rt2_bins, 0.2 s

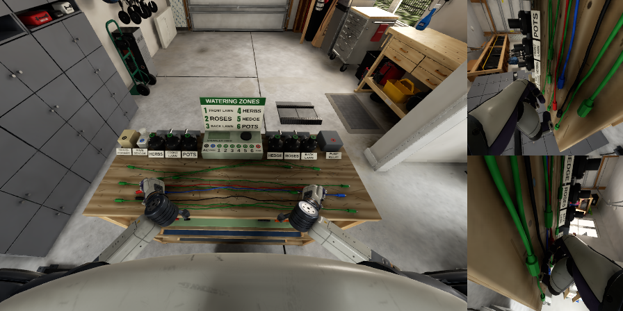R 368 -364 883, -1 -78 -62, 100 -2 1, 0, tips 17 37 105, 18 61 108, 6 43 68, -10 40 60, -21 40 55. L 377 352 927, 2 79 -61, -100 2 0, 10, tips 17 -30 107, 18 -65 108, 6 -44 75, -10 -40 66, -21 -39 60. Base. Head 0 53. Camera 123 1 1522, 60 0 -80, 0 -100 0

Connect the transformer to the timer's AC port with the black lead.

0 128 127 132 128 128 128 255 128 128 128 128 128 128 128 128 127 128 128 127 128 128 127 128 128 128 128 128 128 229 128 128 128 128 128 128 128 128 128 128 128 128 128 128 128 128 128 128 128 128
